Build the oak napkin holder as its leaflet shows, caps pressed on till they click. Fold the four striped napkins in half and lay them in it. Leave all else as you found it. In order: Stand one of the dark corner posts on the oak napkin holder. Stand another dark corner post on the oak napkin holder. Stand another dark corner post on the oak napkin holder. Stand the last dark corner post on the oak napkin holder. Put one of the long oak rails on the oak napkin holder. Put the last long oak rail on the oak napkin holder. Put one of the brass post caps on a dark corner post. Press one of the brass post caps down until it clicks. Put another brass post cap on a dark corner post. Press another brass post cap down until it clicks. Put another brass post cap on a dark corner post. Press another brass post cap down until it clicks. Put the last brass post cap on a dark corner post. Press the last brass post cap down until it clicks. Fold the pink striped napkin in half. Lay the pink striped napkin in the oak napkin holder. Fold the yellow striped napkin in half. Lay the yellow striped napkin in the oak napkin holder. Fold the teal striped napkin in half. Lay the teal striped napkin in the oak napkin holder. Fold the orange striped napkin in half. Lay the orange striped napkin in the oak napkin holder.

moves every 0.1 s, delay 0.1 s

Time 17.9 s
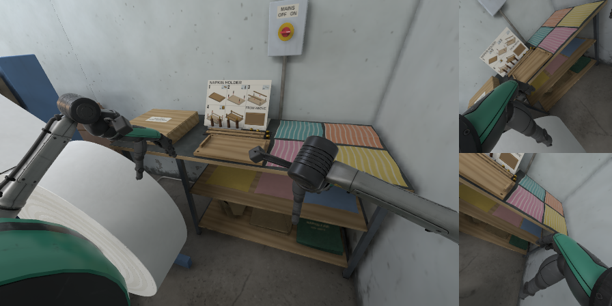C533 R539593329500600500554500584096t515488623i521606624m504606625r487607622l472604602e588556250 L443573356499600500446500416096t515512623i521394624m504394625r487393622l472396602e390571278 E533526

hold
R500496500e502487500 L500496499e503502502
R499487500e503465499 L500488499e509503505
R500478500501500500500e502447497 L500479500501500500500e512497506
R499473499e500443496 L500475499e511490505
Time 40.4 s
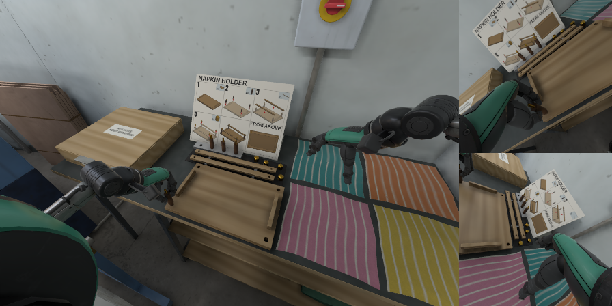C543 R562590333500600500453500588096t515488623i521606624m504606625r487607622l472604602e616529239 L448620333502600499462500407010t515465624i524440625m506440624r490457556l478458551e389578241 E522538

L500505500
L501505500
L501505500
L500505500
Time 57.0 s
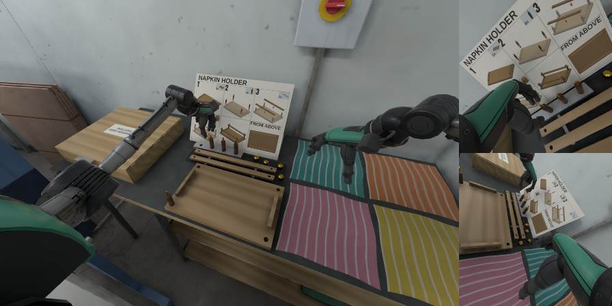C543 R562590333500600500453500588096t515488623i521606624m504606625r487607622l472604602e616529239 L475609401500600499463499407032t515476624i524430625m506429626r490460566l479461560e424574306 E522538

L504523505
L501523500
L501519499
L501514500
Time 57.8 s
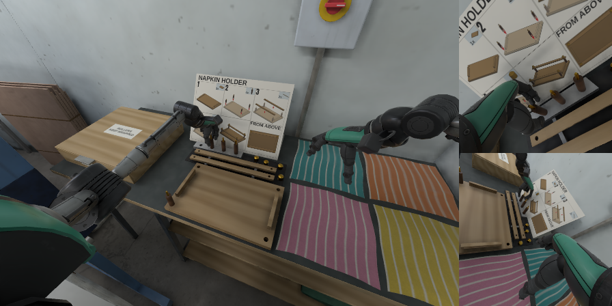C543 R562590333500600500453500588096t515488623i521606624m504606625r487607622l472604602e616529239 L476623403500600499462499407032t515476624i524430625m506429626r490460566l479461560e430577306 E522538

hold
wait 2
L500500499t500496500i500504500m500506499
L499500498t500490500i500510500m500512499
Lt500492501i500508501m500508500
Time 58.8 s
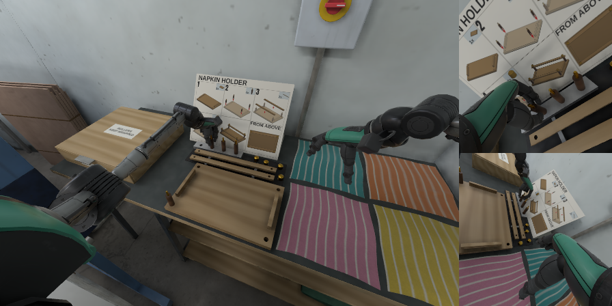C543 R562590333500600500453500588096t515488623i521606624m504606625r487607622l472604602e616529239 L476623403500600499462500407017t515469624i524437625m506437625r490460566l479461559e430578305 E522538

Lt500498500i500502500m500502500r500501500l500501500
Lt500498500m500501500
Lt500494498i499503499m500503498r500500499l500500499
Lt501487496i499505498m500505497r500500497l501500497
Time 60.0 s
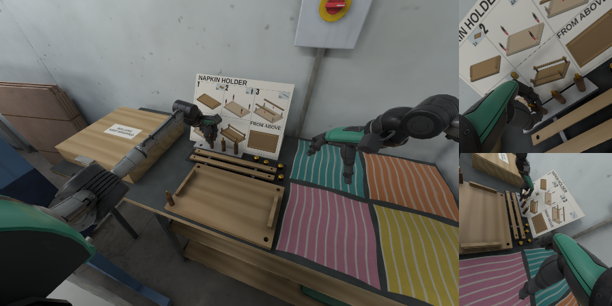C543 R562590333500600500453500588096t515488623i521606624m504606625r487607622l472604602e616529239 L476621403500600500462500407010t515465624i524440625m506440625r490460560l479460554e429577306 E522538

L498481494
L496480489r500499498l500499498
L494486483
L492494479
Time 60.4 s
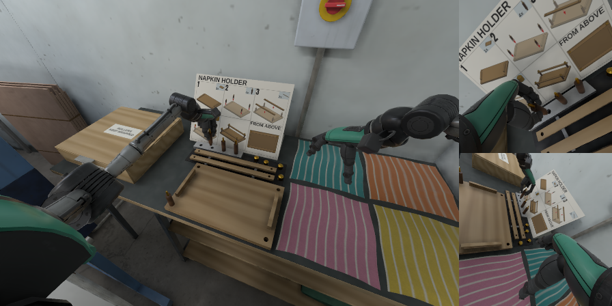C543 R562590333500600500453500588096t515488623i521606624m504606625r487607622l472604602e616529239 L475614401500600500463500407010t515465624i524440625m506440625r490459557l479460552e426576305 E522538

L491499477r499498499l500499499
L491501477
L491502476
L491502477
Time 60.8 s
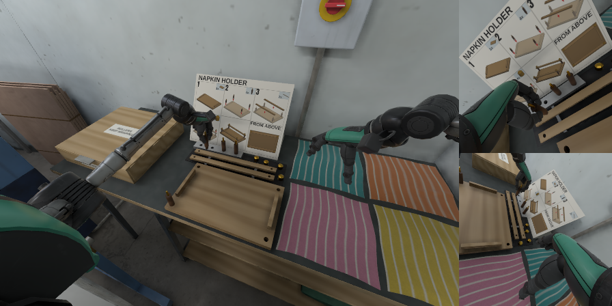C543 R562590333500600500453500588096t515488623i521606624m504606625r487607622l472604602e616529239 L472612392500600500463500407010t515465624i524440625m506440625r490458556l478458551e417578300 E522538

L491501477
L491501477
L491502477e478495486
L492502478
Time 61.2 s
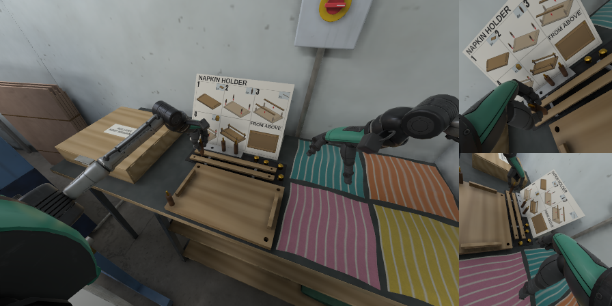C543 R562590333500600500453500588096t515488623i521606624m504606625r487607622l472604602e616529239 L468613383500600500463500407010t515465624i524440625m506440625r490457556l478458550e409578293 E522538

L493504481
L494506486
L497507493
L499506497
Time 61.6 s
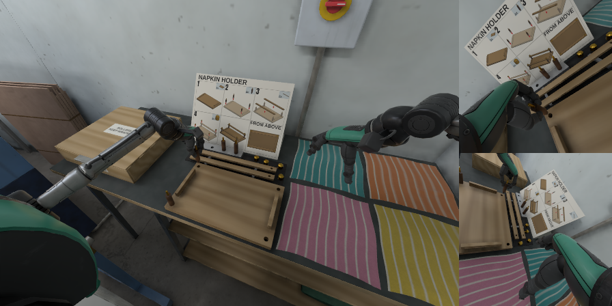C543 R562590333500600500453500588096t515488623i521606624m504606625r487607622l472604602e616529239 L465614375500600500463500407010t515465624i524440625m506440625r490457556l478458550e401576288 E522538

L500505500
L500504500
hold
hold
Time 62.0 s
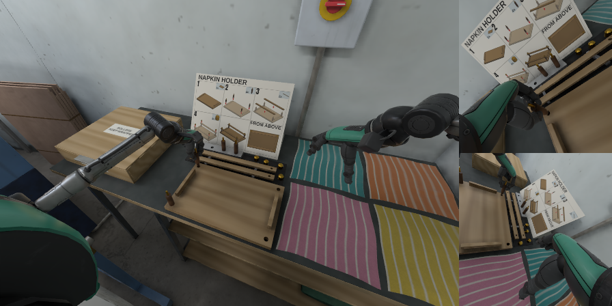C543 R562590333500600500453500588096t515488623i521606624m504606625r487607622l472604602e616529239 L465616374500600500462500407010t515465624i524440625m506440625r490457556l478458550e401576287 E522538

hold
L500500500
L499502500500500499500
L499503500
L499504500501500498500
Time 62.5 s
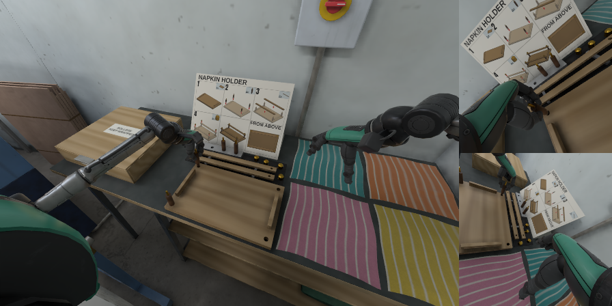C543 R562590333500600500453500588096t515488623i521606624m504606625r487607622l472604602e616529239 L465617374500600500462500407010t515465624i524440625m506440625r490457556l478458550e401576287 E522538

L499504500
L499504500500500499500
L500503501
L501504500
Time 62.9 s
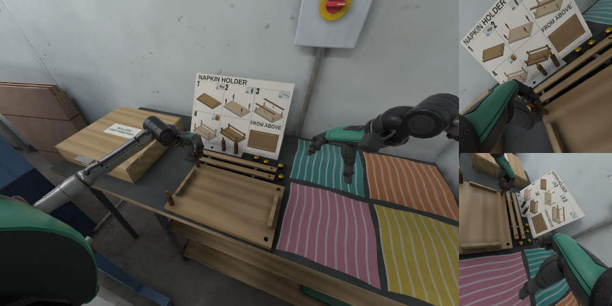C543 R562590333500600500453500588096t515488623i521606624m504606625r487607622l472604602e616529239 L464619374502600500462501407010t515465624i524440625m506440625r490457556l478458550e401577286 E522538

L500505500
L500506500
L500506500
L500506499
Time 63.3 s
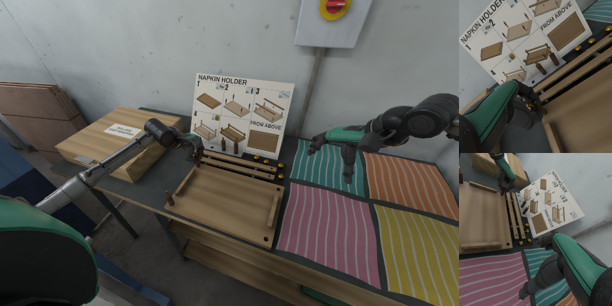C543 R562590333500600500453500588096t515488623i521606624m504606625r487607622l472604602e616529239 L465621374502600500462501407010t515465624i524440625m506440625r490457556l478458550e401578286 E522538

L500505499
L500504500
hold
hold
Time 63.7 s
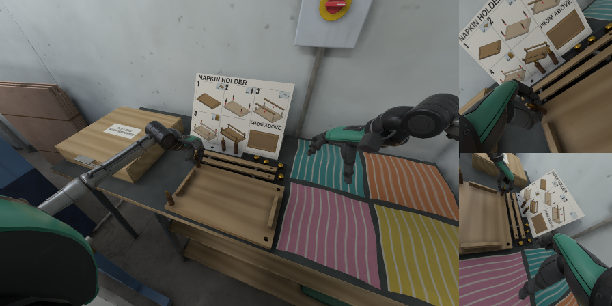C543 R562590333500600500453500588096t515488623i521606624m504606625r487607622l472604602e616529239 L465622374503600500462501407010t515465624i524440625m506440625r490457556l478458550e401578285 E522538

hold
Lt500494498i499503499m500503499
Lt500499500i500499500m500500501
Lt500501500m500499500
Lt500501500i500498500m500498500
Lt500502500i500498500m500498499
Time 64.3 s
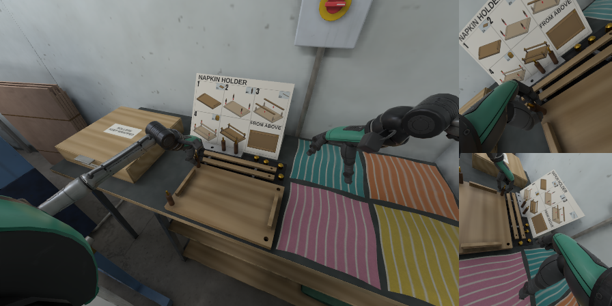C543 R562590333500600500453500588096t515488623i521606624m504606625r487607622l472604602e616529239 L465623375502600500462501407012t515467624i524439625m506440625r490457556l478458550e401578285 E522538

Lt500503500i500497500m500497500
Lt500505500i500495500m500495500r500501504l500502503
Lt500505500l500501503
Lr500502507l501502506
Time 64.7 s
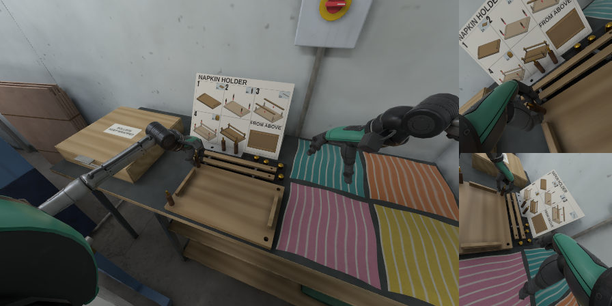C543 R562590333500600500453500588096t515488623i521606624m504606625r487607622l472604602e616529239 L465623374502600500462501407019t515470624i524436625m506436625r490458556l478458551e402578285 E522538

Ll501501503
Lr500500504
Lr500500502l500500502
Li500500501r500500502
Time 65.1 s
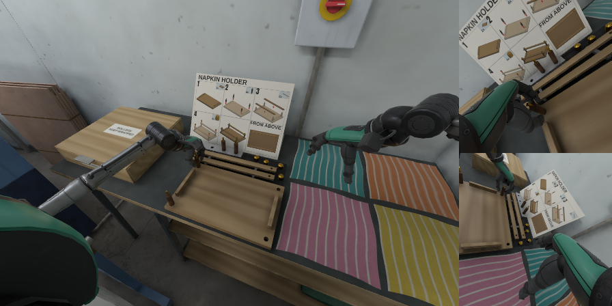C543 R562590333500600500453500588096t515488623i521606624m504606625r487607622l472604602e616529239 L465623374502600500462501407025t515473624i524433625m506433625r490459563l478460556e402578285 E522538

Lr500500502
Lr500500502l500500502
L500498499t500503501i500497500m500496501
L500495499
L500490500t500503500l501500501
L500485500m500499500
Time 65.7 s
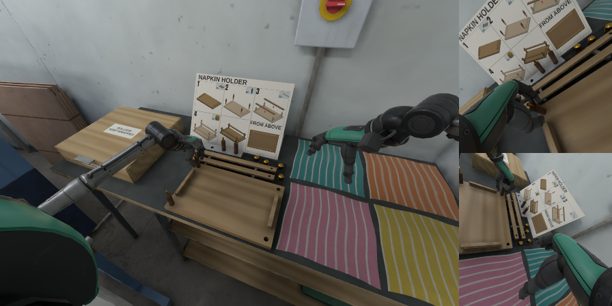C543 R562590333500600500453500588096t515488623i521606624m504606625r487607622l472604602e616529239 L465623374502600500462501407030t515476625i524431626m506431625r490459566l478460559e401578285 E522538

L500481500
L500478500
L502475503
L506476506
